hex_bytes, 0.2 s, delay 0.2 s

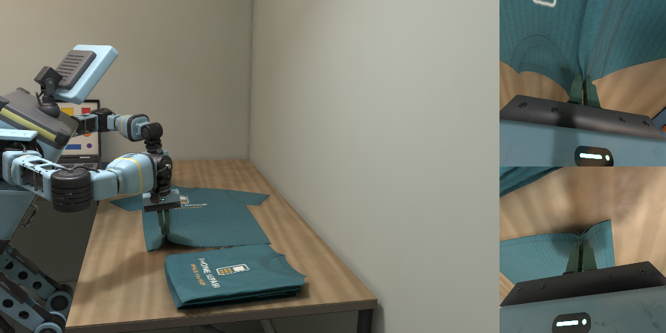R -251 560 1437, 10 99 3, -97 10 -23, 4. L -383 560 2040, 10 99 3, -97 11 -22, 5. Base. Camera 1425, 1 24 97, 100 -3 0

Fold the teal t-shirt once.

7F87E56D489B7FF801FA67FB7E26D689B8017FFFFF800800800
